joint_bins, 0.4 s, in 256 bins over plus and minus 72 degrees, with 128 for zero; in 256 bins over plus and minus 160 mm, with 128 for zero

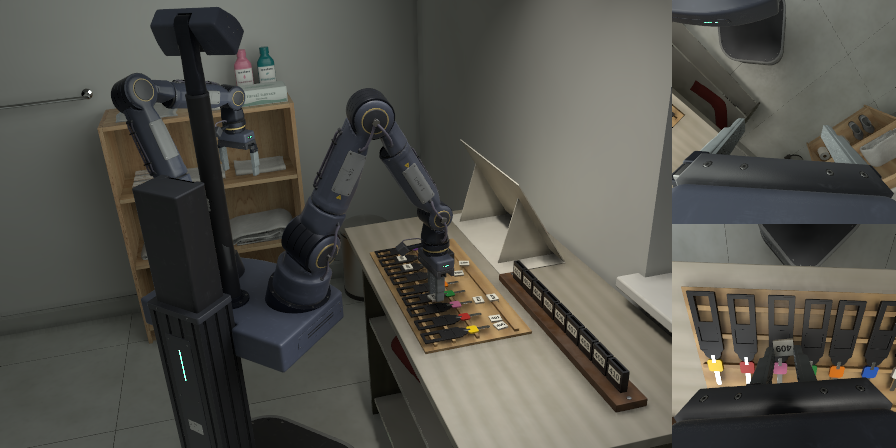R joints 14 15 -35 124 -11 29 2, 267 -426 60, 0 0 -100, 62 78 0, 27. L joints -2 0 2 107 -21 75 10, 357 266 272, 0 0 -100, 0 100 0, 110. Torso joints 505. Base. Camera -1050 -1055 955, 74 52 -43, 54 -84 -8

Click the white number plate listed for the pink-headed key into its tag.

132 132 128 130 133 121 131 0 128 128 128 128 128 128 128 255 128 128 128 128
